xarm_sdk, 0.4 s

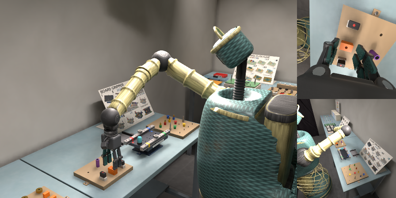R 537 249 58, 0 0 -100, 100 -4 0, 50. Base. Camera -265 1153 783, 52 -79 -32, -83 -55 0
arm.set_servo_cartesian([537.2, 249.5, 58.1, -179.8, 0.1, 87.9])
arm.set_gripper_position(382)
base.move(0.0, 0.0, 0.0)

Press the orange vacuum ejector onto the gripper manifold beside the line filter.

arm.set_servo_cartesian([537.4, 249.5, 48.0, -180.0, 0.1, 87.9])
base.move(-0.1, 0.1, 0.0)
